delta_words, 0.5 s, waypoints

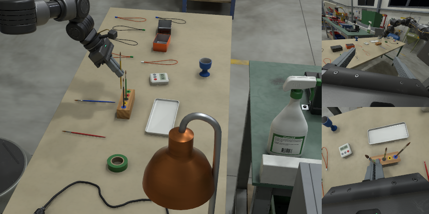R -127 893 1456, 60 80 -6, -10 0 -99, 4. L -480 760 2112, 58 7 -81, -81 2 -58, 110. Camera 1020, 1 58 81, 100 -2 0

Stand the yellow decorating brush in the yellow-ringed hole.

R left 5 down 1 near 52 cw 1 close 4 L left 1
